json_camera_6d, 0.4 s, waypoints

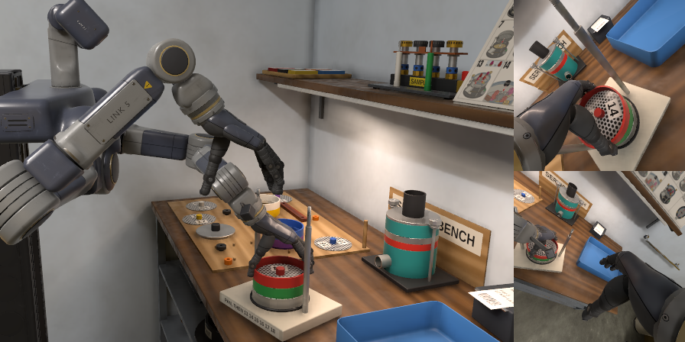R -28 27 877, -2 97 24, 97 -4 24, 96, tips 15 -12 123, 21 106 124, 4 106 125, -13 107 122, -28 104 102. L 53 226 1162, 0 98 22, -99 4 -16, 96, tips 15 20 119, 22 -114 120, 4 -114 121, -12 -110 121, -28 -106 101. Base. Camera 589, 2 -97 -24
{"right": {"position": [-0.028, 0.027, 0.877], "rotation": [-0.248, -0.235, 0.940, 0.969, -0.042, 0.245], "gripper": 0.096, "thumb": [0.015, -0.012, 0.123], "index": [0.021, 0.106, 0.124], "middle": [0.004, 0.106, 0.125], "ring": [-0.013, 0.107, 0.122], "little": [-0.028, 0.104, 0.102]}, "left": {"position": [0.053, 0.226, 1.162], "rotation": [0.159, 0.213, -0.964, -0.987, 0.037, -0.155], "gripper": 0.096, "thumb": [0.015, 0.020, 0.119], "index": [0.022, -0.114, 0.120], "middle": [0.004, -0.114, 0.121], "ring": [-0.012, -0.110, 0.121], "little": [-0.028, -0.106, 0.101]}, "base": [0.000, 0.000, 0.000]}

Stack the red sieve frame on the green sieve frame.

{"right": {"position": [-0.028, 0.027, 0.877], "rotation": [-0.249, -0.231, 0.940, 0.968, -0.043, 0.246], "gripper": 0.096, "thumb": [0.015, -0.012, 0.123], "index": [0.021, 0.106, 0.124], "middle": [0.004, 0.106, 0.125], "ring": [-0.013, 0.107, 0.122], "little": [-0.028, 0.104, 0.102]}, "left": {"position": [0.054, 0.217, 1.160], "rotation": [0.159, 0.215, -0.964, -0.987, 0.041, -0.154], "gripper": 0.096, "thumb": [0.016, 0.024, 0.117], "index": [0.022, -0.118, 0.117], "middle": [0.004, -0.118, 0.118], "ring": [-0.013, -0.114, 0.118], "little": [-0.028, -0.110, 0.098]}, "base": [0.000, 0.000, 0.000]}
